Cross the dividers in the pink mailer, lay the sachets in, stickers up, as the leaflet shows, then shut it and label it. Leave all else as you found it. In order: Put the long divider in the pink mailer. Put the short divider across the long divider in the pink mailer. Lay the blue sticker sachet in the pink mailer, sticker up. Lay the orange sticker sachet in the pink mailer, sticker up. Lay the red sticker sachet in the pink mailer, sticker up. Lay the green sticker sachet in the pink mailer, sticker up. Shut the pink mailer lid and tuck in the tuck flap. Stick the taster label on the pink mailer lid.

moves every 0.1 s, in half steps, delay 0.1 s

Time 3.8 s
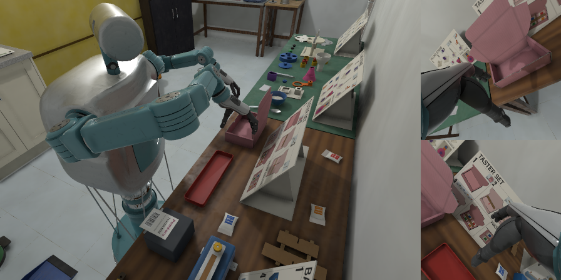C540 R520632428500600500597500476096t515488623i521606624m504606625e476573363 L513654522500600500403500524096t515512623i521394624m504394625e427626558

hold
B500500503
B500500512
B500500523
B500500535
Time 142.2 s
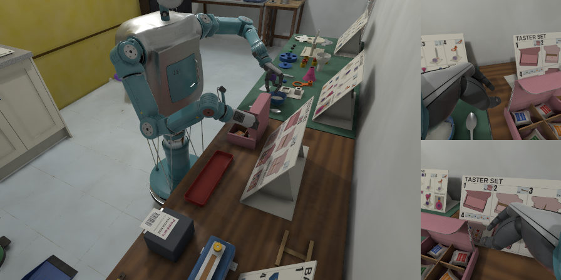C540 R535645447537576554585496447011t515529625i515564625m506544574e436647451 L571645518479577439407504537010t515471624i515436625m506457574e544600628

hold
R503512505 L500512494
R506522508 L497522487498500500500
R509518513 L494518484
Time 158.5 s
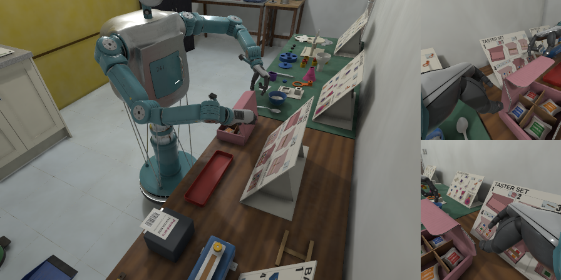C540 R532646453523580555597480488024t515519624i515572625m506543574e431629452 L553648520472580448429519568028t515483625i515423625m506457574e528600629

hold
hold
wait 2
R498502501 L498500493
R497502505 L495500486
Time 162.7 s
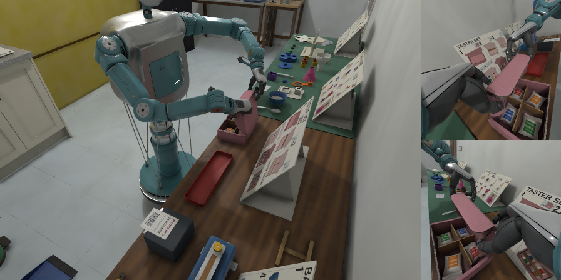C540 R528648472507587549597483516029t515517624i515577625m506543574e433628453 L546648510467587463451517585029t516484625i515423625m506457574e533600618

L500500500
R503500505496494499500 L500500502501504496500
R507502512490484498500t501501500 L497500503504510493500
R506502518486478497500 L493500502505516487500
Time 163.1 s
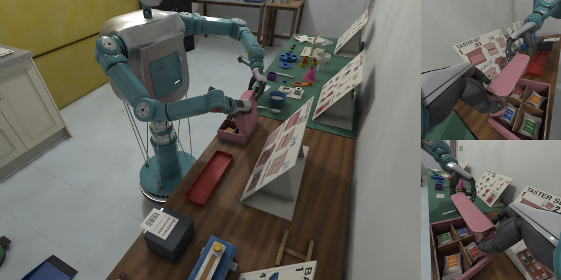C540 R528648472507587548597483518029t515516625i515577625m506543574e434628453 L546648510467587464452517586028t516483625i515423625m506457574e533600618

R500502516483478494500 L490502499506520483500
R488504514483482487500 L484504500501518478500t500499499
R478508513485492478500t501503499 L476508506494508474500
R472514514486498472500 L472514514488502472500
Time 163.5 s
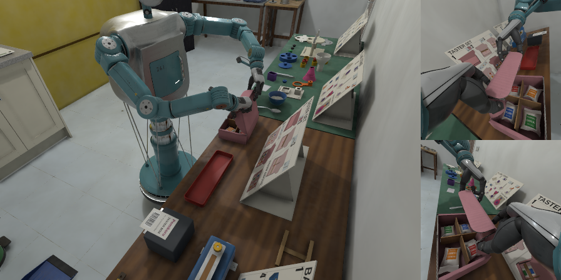C540 R528649475505592539592481534030t515515625i515577625m506543574e436626454 L544649511474592471465519592029t515484625i515423625m506457574e534600617

R471516515486500472500 L470516513486500472500t501498500
R474516514486500472500t500503499 L472516512486500472500
R474518512489500470500 L473518510486500472500
R474520512489500470500t500503500 L475520510487500470500
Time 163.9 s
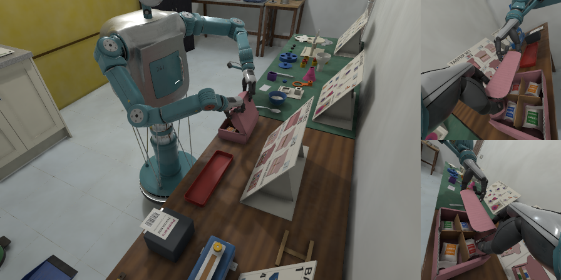C540 R523652478523593529586466537030t516516624i515577625m506543574e424636453 L539652513493593463471534590029t515484624i515423625m506457574e531602623

R476522513487500470500 L475522510487500470500t501497500
R479524511487500470500 L477524511487500470500
R479526511486500472500 L479524509485500469500m499500500
R481526510486500472500 L482526508485500469500
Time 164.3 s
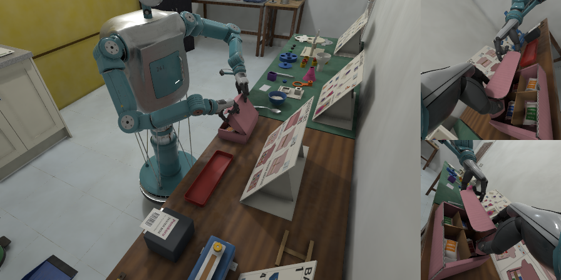C540 R519656480543588521577452541029t515516624i515577625m506543574e412644455 L535656515512588454480547586029t515483624i515423625m506456574e525612629

R481528510487500470500m500501501 L482528508487500470500
R486524507489500477500 L486524507489498477500
hold
hold
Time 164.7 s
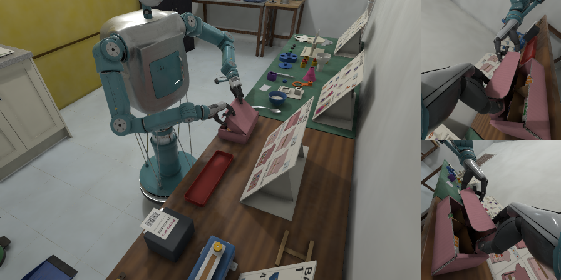C540 R515661481560579513567442546029t515517624i515577625m506544575e402649458 L531660516529580447490558581028t515483624i515423625m506456574e516623633

R502502500m500499500 Lm501500500
Lt501498501
R500502500498500500500m500499499 L500502500500502498500
R500502500485496500500 L500502500509504490500
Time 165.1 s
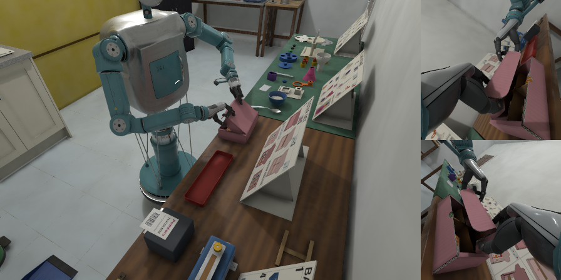C540 R515661481560579513566442547029t515517624i515577625m506544575e402649459 L531661517530579446491559581028t515483625i515423625m506456574e515624633

R498502500475492502500 L500502502519508482500
R498500500473490508500 L500498502525508484500
R498498500478490513500 L500498502525508492500t500498499
R498498500483490518500t500499500 L500498502525508500500
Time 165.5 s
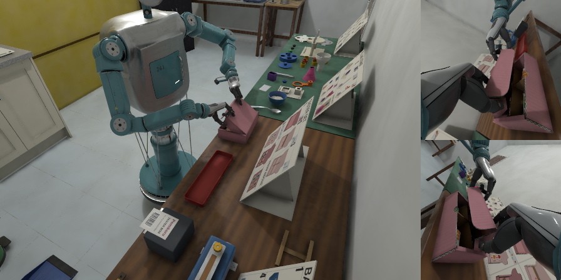C540 R515661481557582503565452559028t515518624i515578625m506543574e403647456 L531661517535582455500548588029t516483625i515422625m506456574e519620632

R500498500488492522500i500498500 L500498500525508506500t499498499
R500498500496492526500t500498500 L500498500524508512500
R500498500501494529500 L500498500522508518500i500502500e531452475
R502498499503494530500i500498500 L502498500521506524500i501503500
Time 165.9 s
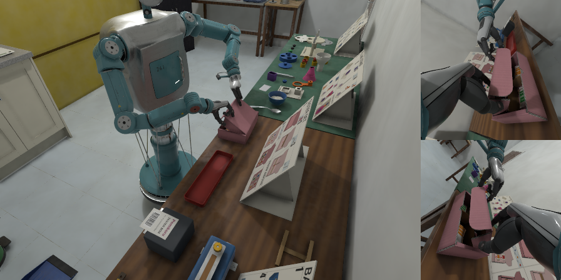C540 R514661480543590501568467566029t515517624i515578625m506543574e410643453 L531661518528590468504532595030t515484624i515422625m507456574e526612627

R502498499505494528500 L502496499517504523500t500497499
R502498500504496517500 L500498498511504515500
R500500500i501498500 L498500500504502507500i500503500
R500502500500500502500 L498500500
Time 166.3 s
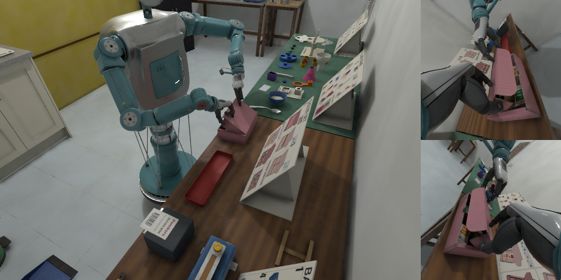C540 R514661481528596504570476567029t515517624i514577625m506543574e417638451 L531661518516596476503523597029t515484624i515422625m507456574e530604623

Li500503500
hold
Lt501497500
R498498500
R490488499500504500500 Lt501496501
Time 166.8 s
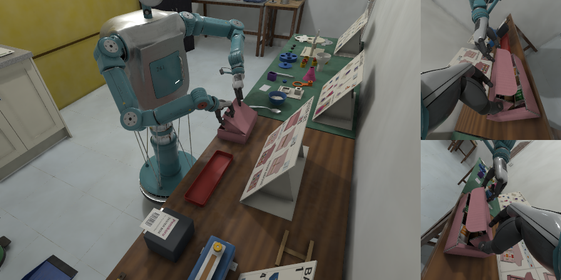C540 R514661480528596504571477567028t515517624i515576625m506543574e418638451 L531661518515596477503523597029t515484624i515424625m507456574e530604623

R482476499500510500500 L500502500500502500500
R476476504500520500500i500501500 Li500501500
R474484512500528500500 L502502500500504500500
R470490519500534500500 L502504500t500499500i501500500
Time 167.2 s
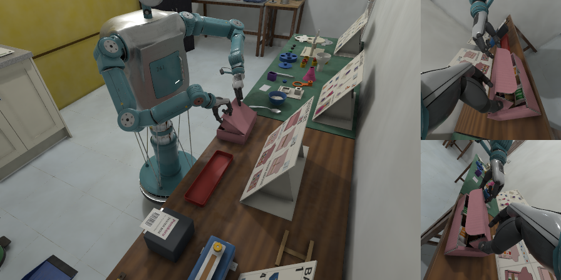C540 R511657481528596502575477562028t515517624i515576625m506543574e415639450 L531661518515596476504523597026t515482625i515424625m507456574e530604623

R470492519500536500500 L501504502500504500500
R472492520500536500500 L500504502t500500499
R476492521504536499500 L500504502502504500500t500501499
R489496520513532497500 L500504502502504500500t499502500
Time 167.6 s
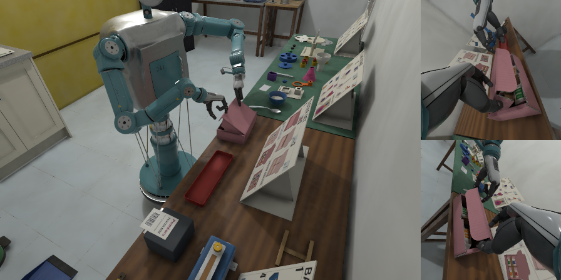C540 R505655484528596495588477541029t515517624i515577625m506543574e409644454 L531661518515596475506524597026t516481625i515423625m507456574e531603623

R503500519524526496500 L500504500500504500500i500501500
R512504519528522495500 L500504500500504500500
R514506520531520493500 L500504500502504500500t500501500
R514508518531518493500 L500504502502504500500
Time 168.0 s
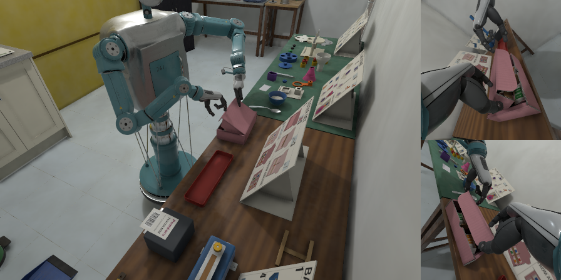C540 R504655489530595503594470518029t515517624i515577625m506543574e407649461 L531661518514596475509524597028t515483625i515423625m507456574e531602623

R516508518531518493500 L500504502500504500500
R516508518531520493500 L500504502500504498500
R514506520531520493500 L500504500502504499500i501502500
R514506520529520493500e488518540 L500504500502506500500
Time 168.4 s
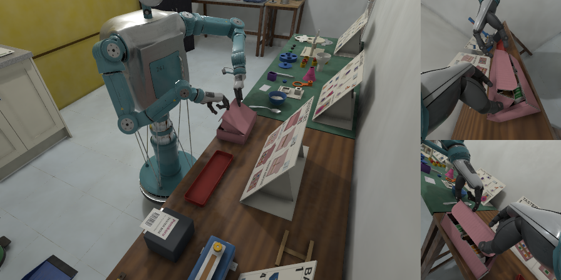C540 R508656493536591520593464498029t515517624i515577625m506543574e405654470 L531661519513596475512524596029t515484625i515422625m507456574e531602623

R514508520529520493500e487512528 L500504502
R515508520531520491500e486510521 L500504502500504500500
R515508522531520491500e488510522 L500504502500504500500
R520510528525516492500e496508524 Li501503500
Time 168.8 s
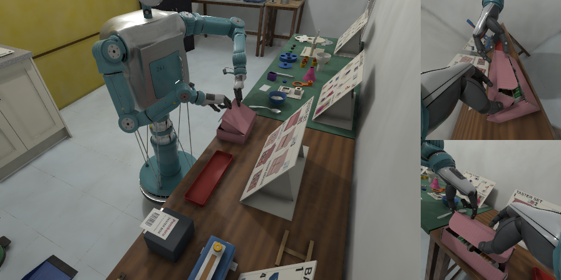C540 R511657498544583533589462476029t515517624i515577625m506543574e403657476 L531662519512596475515524596029t515483624i515422625m507456574e531601623

R525514533517512490500e502506523 L500504502502504500500
R528516536507506489500e510502517
R527516532501502490500e512500509 L500504502500504500500
R525514517497500489500e509500504
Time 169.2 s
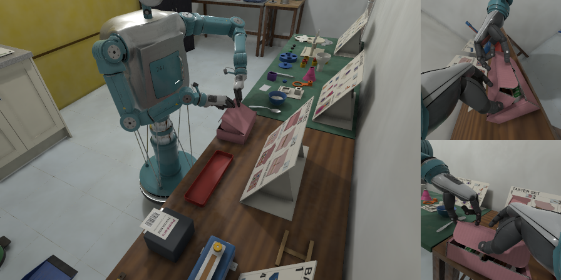C540 R516660505552575540584461463029t515517624i515577625m506543574e403658480 L531662519512596474517523596029t515483624i515422626m507456574e531600623

R518514501495500486500
R510512494495500488500 L500504500
R505512495496500491500 L498504500
R505510497498500493500t499501500 L498506501
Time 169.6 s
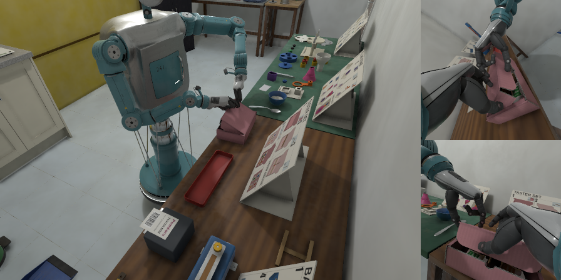C540 R520662506559572538581453464030t516516624i515577625m506543574e404658481 L531663519511596474518524595029t515483624i516423626m507456574e531600623

R504510499497500495500 L498506501i500503499
R502508499498500493500t499502500 L498506501
R500510500498500493500 L498506501
R498510500498500493500t498503500 L498508501i500502500
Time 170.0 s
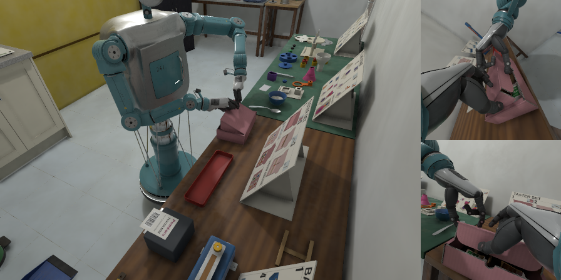C540 R521664506562570537578448465030t516515624i515577625m506543574e403659482 L530663519511596474518524595028t515483624i515424625m507456574e531601623

R498510501496500491500 L498508501
R498510501496500491500 L498508501
R498510501498498491500 L498508501
hold
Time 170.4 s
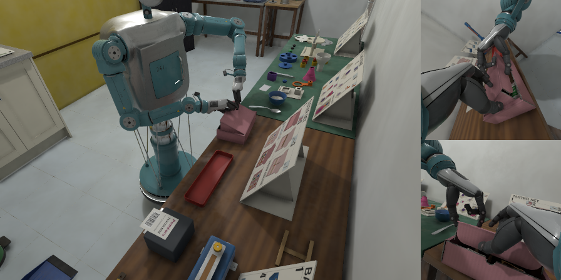C540 R520666506566567535575443467029t515516624i515577625m506543574e400660484 L530665520511596474518524595028t515483624i515424625m507456574e531601623

hold
Li501501500
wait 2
R496498501t498503500 L500500498504500499500
R489496501 L500500498509500496500
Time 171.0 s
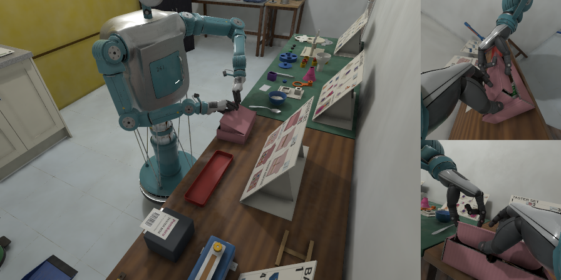C540 R520666506567565535574442467029t515516624i515577625m506543574e400660484 L530665520512596474518523595029t515484624i515424625m507456574e531602623

R481492501 L499498498517500492500
R476486498 L499496498523500489500i500500501
R469478490t501500500 L497494495530500489500
R462472480t501498500 L497496495532500487500
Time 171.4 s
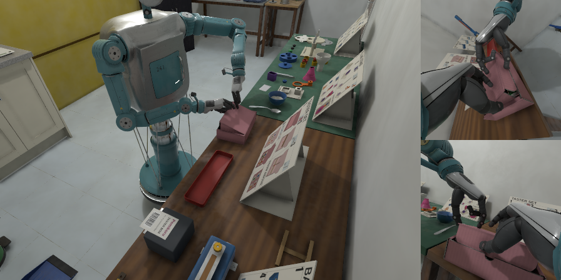C540 R516664506567565535574441467026t514519624i515577625m506543574e396660483 L530664520517598487519510598029t515484624i515423626m507456574e533601619

R456466468 L498498493533500486500
R456462462 L497500495531500485500
R457458458500500500500t501499500 L497502495528500488500
R459460457 L497504497523500489500
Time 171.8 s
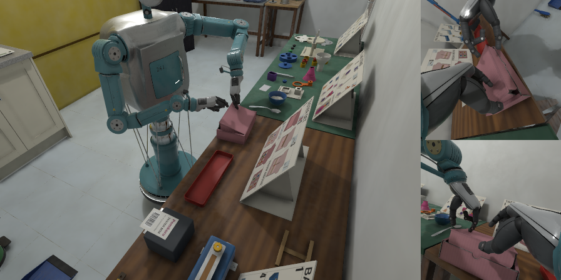C540 R507657500567565535574441467028t514517625i515577625m506543574e389658477 L529663519527596508519487597029t515484624i515423626m507456574e536600609

R468466463 L496506499516500494500i500501499
R476474471 L496506499509500496500
R487484484 L498506501i501501499
Li501501500
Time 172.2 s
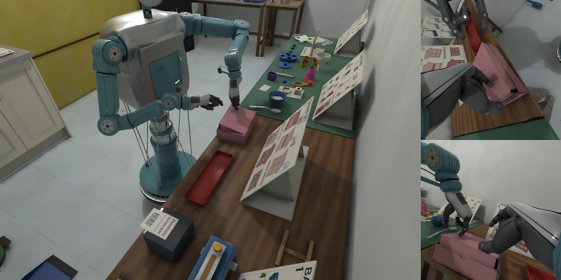C540 R500650492567565535574441467029t515517625i515577625m506543574e383655468 L529664519531594517518476595029t515484624i515423625m507456574e537599602

hold
hold
L500506500i501501500
L498512501
L498516501
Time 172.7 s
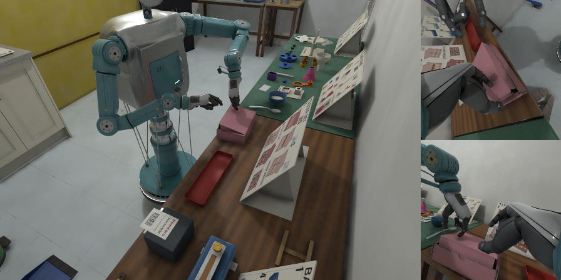C540 R500650492567565535574441467029t515517625i515577625m506543574e382655467 L529664519531594518518476595029t515484624i515423625m507456574e537599602

L496518501e500500498
L498518501
L498516501
L498516501
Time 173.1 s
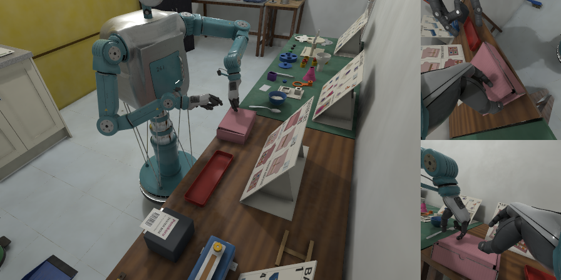C540 R500650492567565535574441467029t515517625i515577625m506543574e382654467 L528667519531594517518476595028t515484624i515424625m507456574e537599601

L498514501i500499501
L498512501
hold
L500504500
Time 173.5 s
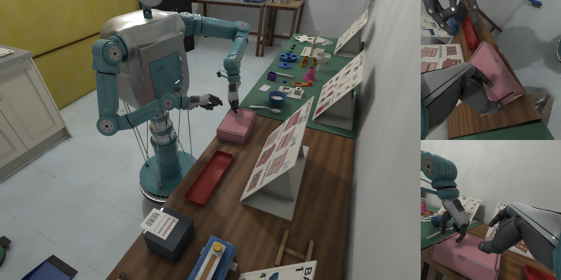C540 R500650492567565535574441467029t515517625i515577625m506543574e382654467 L528670519531594518518476595028t515484624i515424626m507456574e537601601

Li501498500
hold
hold
R493510486484496498500t500506500i500495500 L500488502
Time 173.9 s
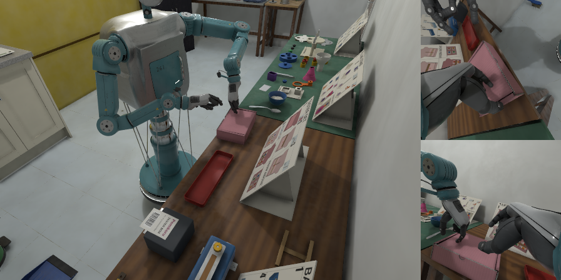C540 R500650492567565535574441467029t515517625i515577625m506543574e382654467 L528670519531594517518476595028t515484624i515424625m507456574e537601601

R483520469468490496500t500512500i500489500 L500472502
R473528452456488495500t500506499i500495499 L503452497500498502500
R466532440450486496500t501517496i502484496m500500498 L507446496500494506500i499500500
R460534430445488497500t500502500i500497500m500500501 L515456491499488512500i499501500
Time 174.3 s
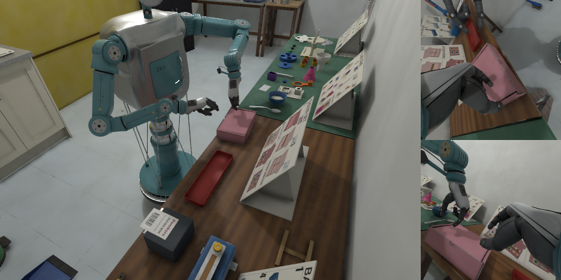C540 R496654484567570523574434487016t515525624i515569625m506543574e378650459 L528663519529594518517476596029t515484624i516422626m507456574e537598602

R456532423443490496500t500506499i500494499m500501500 L521474489498482518500
R450528419443490498500t501517495i502484495m500500498 L526486488497478522500
R446524418442490502500t500499500i500501500m500500501 L528492488497478522500
R444520420441490504500t501509498i501492498m500500499 L526494488497478522500
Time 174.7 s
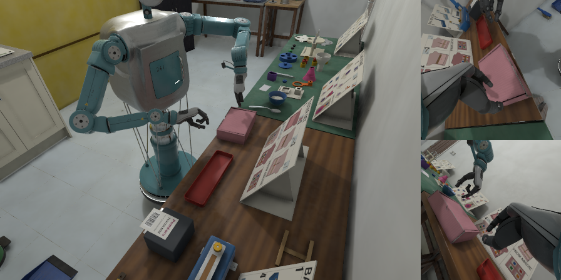C540 R486661467568574498572434521000t516539621i517555622m506544573e368637447 L532658517514597519508480598029t515484624i515423626m507456574e537596602

R443518422441490506500t499488504i498511504m500500502 L526494488497478522500
R443516424443490506500 L526494488497478522500
R442512426442490508500t499491502 L525496490499480522500
R444510428444488511500i499504501 L525496490497480520500
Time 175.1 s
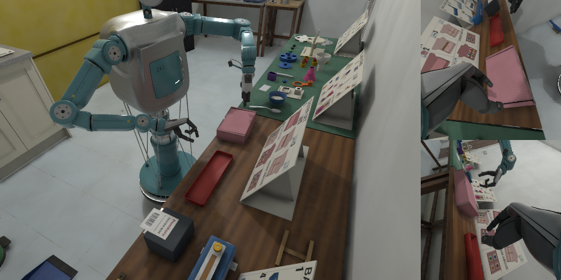C540 R474664450566570472571452551008t515530624i516563625m506543574e359623441 L537657515495598518495482598029t515484624i515423626m507456574e537597602

R446508429444486511500 L523496489497480520500
R448508427446484511500 L521496491498482518500
R451508426446484511500 L518496492498484516500
R453508424446482511500 L518498494499486512500
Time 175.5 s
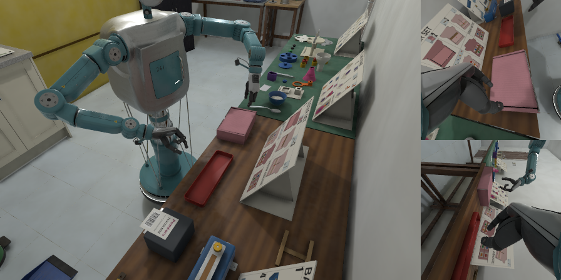C540 R463665434566559453567483573011t515529624i515565626m506543574e352610438 L541656513479597514484482597029t515484624i515423626m507456574e537598600

R454508420446480511500 L514498495498488510500
R456508415446480511500 L507498496499494506500
R458510411446480511500
R459512407446478511500 L500500500
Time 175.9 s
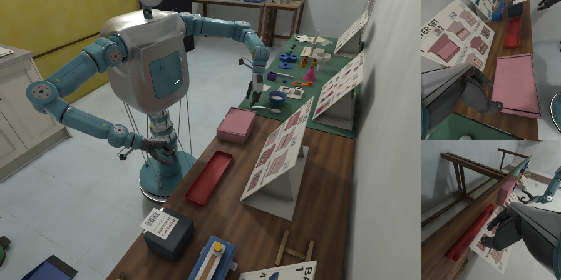C540 R454666416570543443555519581011t515529624i515565626m506543574e349602437 L543655512472595512479482596029t515484624i515423626m507456574e537599600

R462510406448476510500 L500500500500500500500
R461510408448476510500
R461508410448478510500 L500500500
R458506411446478511500
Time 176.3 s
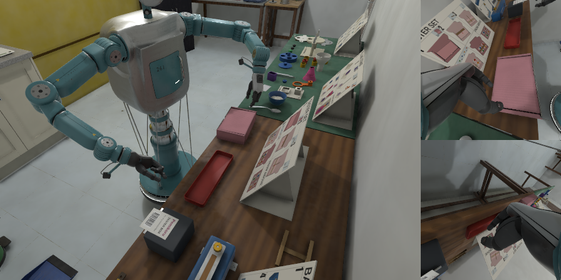C540 R446668397578525443539553576011t515529624i515565626m506543574e349602437 L543655512472595512479482596029t515484624i515423626m507456574e537599599

R460504414446480511500
R459504417448482512500
R460504422448484512500
R464506431452486511500
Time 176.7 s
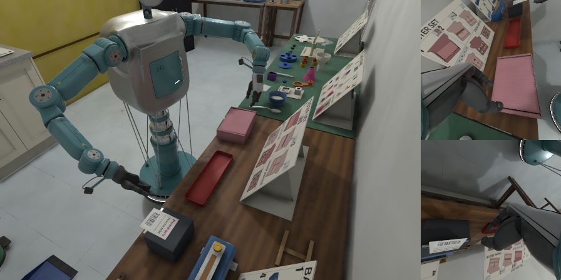C540 R438668379585510448523581554011t515529624i515565626m506543574e350607438 L543655512472595512479482596029t515484624i515423626m507456574e537599599

R469506443459490508500
R476506457465494508500
R484506467474496506500
R490504481485498502500
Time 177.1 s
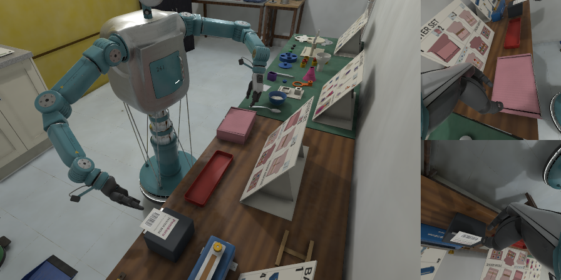C540 R432669368588501453515594530011t515529624i515565626m506543574e351613439 L543655512472595512479482596029t515484624i515423626m507456574e537599599

hold
hold
hold
hold
R512500493i500499500
